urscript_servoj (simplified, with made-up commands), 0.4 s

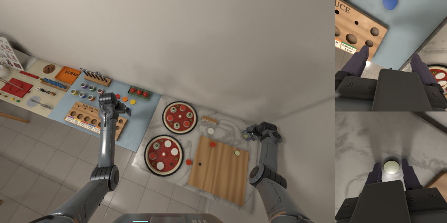R joints 15 22 35 43 -22 -67 56, 397 -586 857, 0 0 -100, -96 -27 0, 46. L joints 14 2 6 84 3 -98 -9, 510 303 1007, 0 0 -100, 0 -100 0, 94. Torso joints 754. Base. Head 0 68. Camera 217 0 1782, 37 0 -93, 0 -100 0
right: servoj([0.2683, 0.3818, 0.6044, 0.7560, -0.3888, -1.1731, 0.9689])
right: rq_move(132)
left: servoj([0.2386, 0.0321, 0.1033, 1.4726, 0.0470, -1.7131, -0.1544])
left: rq_move(0)
set_torso([0.754])
set_base([0.000, 0.000, 0.0000])
set_head([0.0002, 1.1879])

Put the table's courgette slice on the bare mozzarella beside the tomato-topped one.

right: servoj([0.2728, 0.3850, 0.5990, 0.7395, -0.3823, -1.1604, 0.9645])
right: rq_move(161)
